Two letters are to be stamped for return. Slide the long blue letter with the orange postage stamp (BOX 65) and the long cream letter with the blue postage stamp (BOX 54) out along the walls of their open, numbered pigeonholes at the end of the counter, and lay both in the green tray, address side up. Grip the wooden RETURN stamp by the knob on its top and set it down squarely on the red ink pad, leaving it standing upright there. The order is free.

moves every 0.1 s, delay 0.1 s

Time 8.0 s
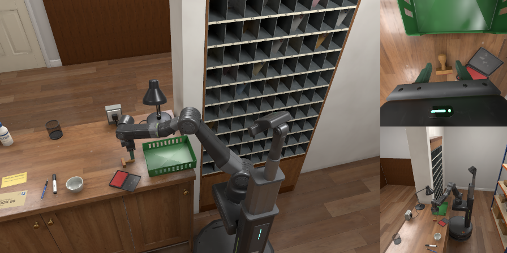C541 R421834561500600500533500405060e504745532

R501499500
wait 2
R501506501500499501497
R501515502
R501525502500498500500
R501530502
R500527502500498500497
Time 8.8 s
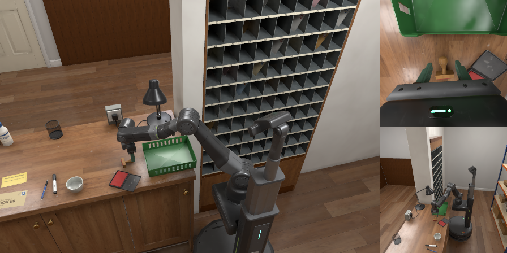C541 R420844562500600500535500406057e501748533

R501519502
R501509501500499500497
hold
R501499500500500501497
hold
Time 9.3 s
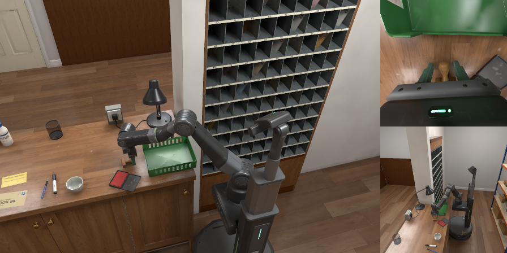C541 R420849563500600500536500407048e499750534

R501499500500500500497
hold
R501499499500500500497
hold
R501499500500500500497
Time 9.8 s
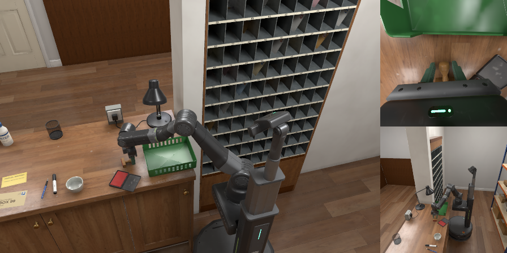C541 R420849562500600500536500407042e499750534

hold
R501500500500500500497
hold
R501499500500500500497
hold
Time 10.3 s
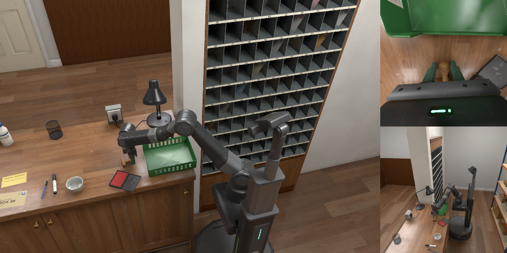C541 R420849563500600500536500407033e499750534

R501499500500500500497
hold
R501499499500500500497
hold
R501499500500500501497
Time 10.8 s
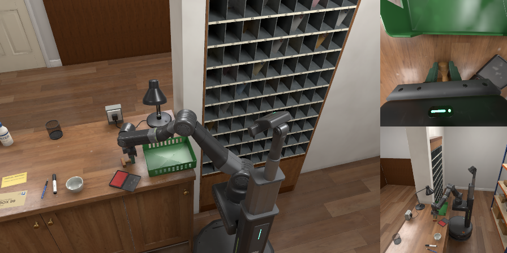C541 R420849562500600500536500407027e499750534

hold
hold
R501498500500500500496
R500493499500500500509
R497486498
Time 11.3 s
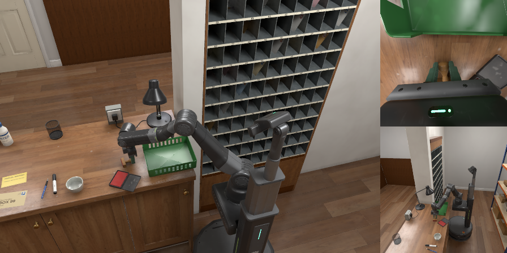C541 R420848563500600500536500407026e499750534

R495479497
R493475496
R490474495500500500509
R487476494
R484479493
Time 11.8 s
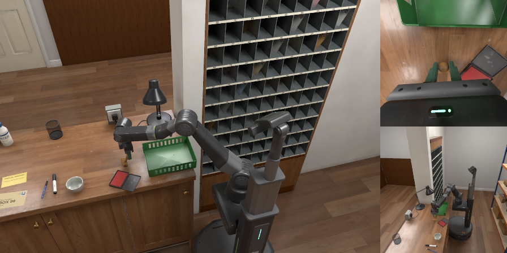C541 R415836560500600500536500407027e499749532

R483482493
R485486494
R488489495
R494493497
hold
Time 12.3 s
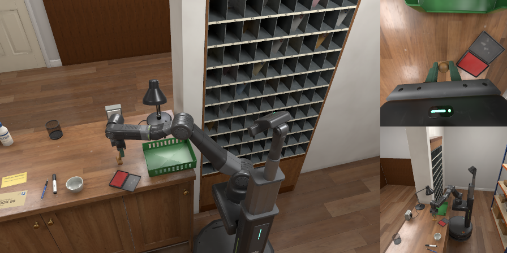C541 R408829558500600500536500407027e495753531

hold
R501498499501496500507
R501497497501491500500
R501495495503484501500
R502494494505478501500
R502493491506473500500
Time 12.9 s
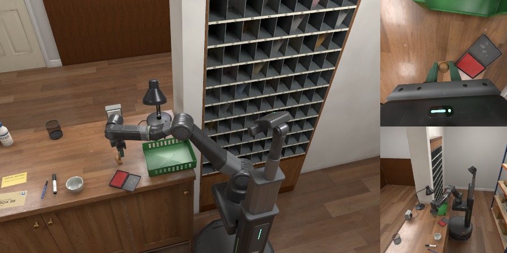C541 R408828556499600503552503415026e496752529

R501493488506470500500
R501494486505469500500
R501495487505469501500
R500495486505468501500
R500495486506468500500
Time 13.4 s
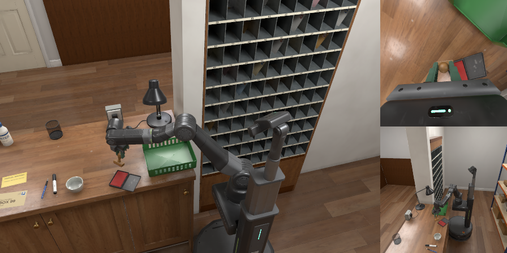C541 R408825550494599512589511456026e500748524

R499497485506469500500
R499497484506469500500
R499498484505468500500
R499501483505468500500
R499502484505468501500
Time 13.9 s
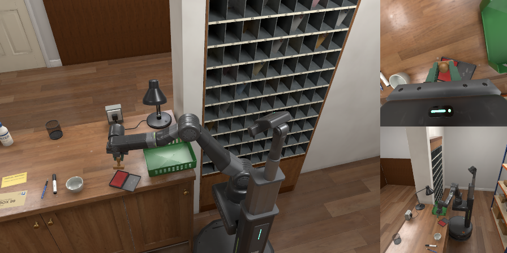C541 R407825541486598516598512515026e504744519

R499502483505468501500
R499503484506469501500
R499504484506469501500
R499503485506468501500
R499503488506469500500
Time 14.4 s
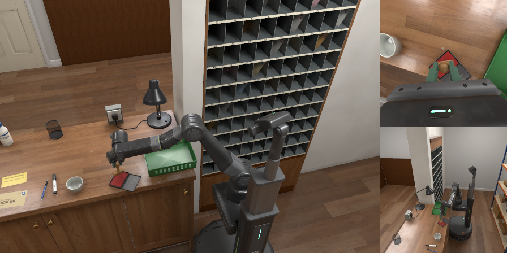C541 R405827532475596515573509568026e508741516

R499504492506471500500
R499503495505475501500
R500502498503482501500
R501500500502489501500
R501500500501494500500
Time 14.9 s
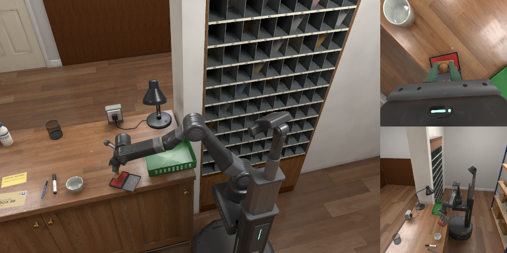C541 R405828529468594510536502593026e510740516

hold
hold
hold
R502502500501501501500
R502504500501501502500
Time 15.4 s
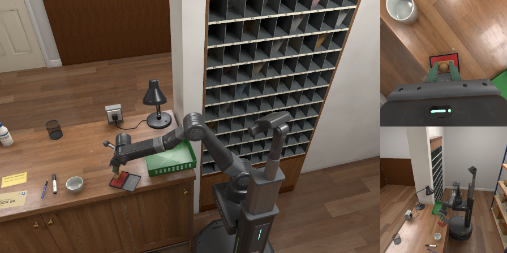C541 R405829529468594511533501594026e510740516

R502507500501500503500
R502508500501500503500
R502508499501501503500
R502506499501501502524
hold
